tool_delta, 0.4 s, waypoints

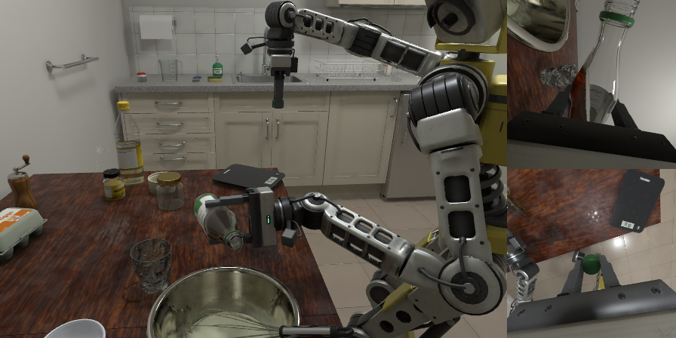R 66 180 912, 0 100 0, 1 0 100, 30. L -77 355 597, -98 4 -17, -7 -98 20, 64. Camera 1261, 0 38 93, 100 -1 0

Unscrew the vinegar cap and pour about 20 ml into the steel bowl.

R500500501500500500470 L499498501499500493490
